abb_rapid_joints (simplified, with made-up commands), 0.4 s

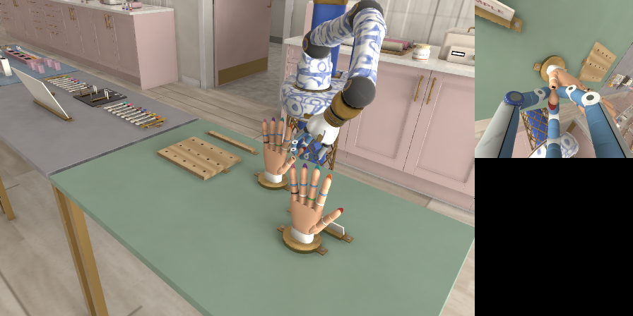R joints -36 61 -33 67 2 76 133, 571 66 145, -18 -51 -84, -45 -71 54, 12, tips 0 -14 146, 12 7 146, -12 7 146. Torso joints 591. Base. Camera 1477 210 622, -82 -31 -49, -36 93 2
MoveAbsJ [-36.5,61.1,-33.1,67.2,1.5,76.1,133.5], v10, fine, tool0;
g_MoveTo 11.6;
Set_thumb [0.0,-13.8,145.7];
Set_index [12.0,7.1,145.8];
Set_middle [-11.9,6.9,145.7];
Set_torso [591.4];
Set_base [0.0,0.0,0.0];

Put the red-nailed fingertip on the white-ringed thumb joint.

MoveAbsJ [-35.9,61.7,-32.9,67.4,1.9,75.9,133.6], v30, fine, tool0;
g_MoveTo 0.2;
Set_thumb [1.0,1.1,138.7];
Set_index [-8.7,-4.2,132.9];
Set_middle [5.1,-2.5,135.6];
Set_base [0.2,0.0,0.0];
